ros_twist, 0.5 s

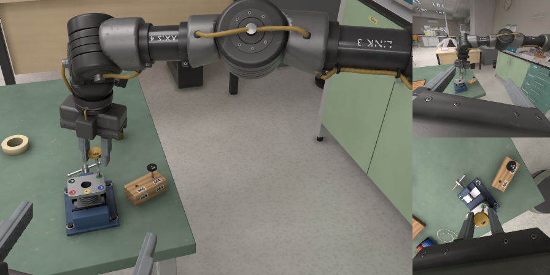R 729 -168 137, 10 1 -99, -98 -16 -10, 29. L 499 173 365, 21 -97 -7, -96 -20 -18, 110. Camera 300 404 686, 27 -76 -59, -94 -34 2

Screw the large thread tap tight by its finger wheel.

right_twist: {linear: {x: 0.000, y: 0.000, z: 0.001}, angular: {x: 0.22, y: 0.04, z: -2.11}}
right_gripper: {position: 0.024}
left_twist: {linear: {x: 0.000, y: 0.000, z: 0.000}, angular: {x: 0.00, y: 0.00, z: 0.00}}
left_gripper: {position: 0.110}
